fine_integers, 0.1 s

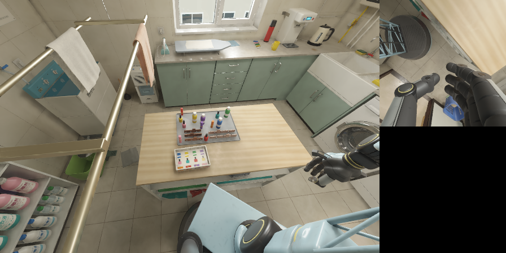R 460 -181 246, 1 -1 -100, 99 -17 1, 12, tips 0 -19 176, 30 16 178, 0 16 178, -30 16 178. Base. Head 31 53. Camera 3 241 875, 51 31 -80, 51 -86 0
46042,-18131,24557,23926,20207,-15,1166,0,-1893,17570,3034,1605,17772,0,1603,17772,-3034,1602,17772,0,0,0,5393,9296

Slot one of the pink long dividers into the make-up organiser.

46133,-17788,24597,24058,20050,-16,1211,0,-1876,17573,3034,1654,17795,0,1653,17794,-3034,1652,17794,13,0,3,5368,9295
